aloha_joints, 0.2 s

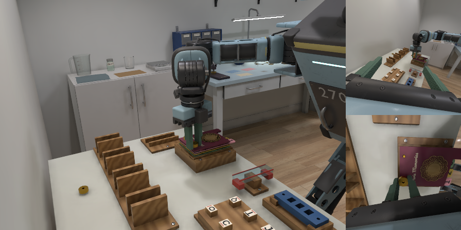R joints 121 35 -90 97 -91 89 137, 534 -163 76, -1 0 -100, -96 -27 1, 23. L joints 8 72 39 127 -41 45 -60, 433 292 286, 47 -87 -13, -88 -45 -17, 110. Torso joints 343. Base. Camera 890 516 451, -37 -86 -35, -91 42 -6
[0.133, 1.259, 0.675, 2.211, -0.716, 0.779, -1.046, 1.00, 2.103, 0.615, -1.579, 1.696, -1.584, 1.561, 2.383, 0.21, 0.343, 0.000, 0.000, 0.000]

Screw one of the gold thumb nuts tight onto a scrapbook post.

[0.133, 1.259, 0.675, 2.211, -0.717, 0.779, -1.046, 1.00, 2.094, 0.618, -1.567, 1.699, -1.589, 1.561, 1.868, 0.38, 0.343, 0.000, 0.000, 0.000]
